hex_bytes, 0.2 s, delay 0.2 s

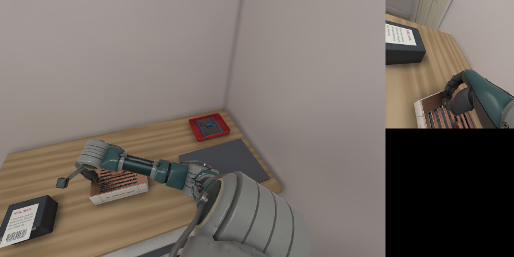R -379 610 361, 0 100 -1, -85 1 53, 18, tips 16 30 124, 24 63 125, 6 64 125, -10 42 56, -22 41 51. Base. Head -64 44. Camera 692, 0 69 72, 100 0 0

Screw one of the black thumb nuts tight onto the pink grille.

8057F77F67EB80AD18F74800800800800800800800800800800800800800800800800800800800800
